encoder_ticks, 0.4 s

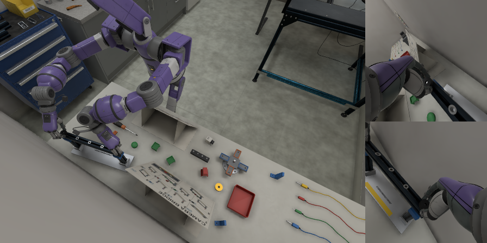R joints 99 36 -71 72 74 -60 3, 653 -151 207, 0 0 -100, 86 51 0, 22, tips 14 28 124, 24 65 125, 6 64 125, -10 41 61. L joints 121 16 -110 71 77 -102 132, 590 151 207, 0 0 -100, -16 -99 0, 21, tips 16 -31 123, 25 -67 125, 6 -66 124, -10 -41 59. Torso joints 461. Base. Camera 725 619 1063, -45 -25 -85, -50 87 1
3170,2457,1245,2872,2892,1361,2085,22,14,28,124,24,65,125,6,64,125,-10,41,61,3423,2231,795,2851,2920,891,3555,21,16,-31,123,25,-67,125,6,-66,124,-10,-41,59,461,0,0,2048

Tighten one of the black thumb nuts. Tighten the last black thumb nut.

3181,2441,1207,2964,2647,1257,2565,7,18,52,116,22,51,121,5,52,120,-10,42,57,3468,2337,764,3053,2817,1043,3370,6,17,-59,112,22,-52,120,6,-52,118,-10,-42,56,461,0,0,2048
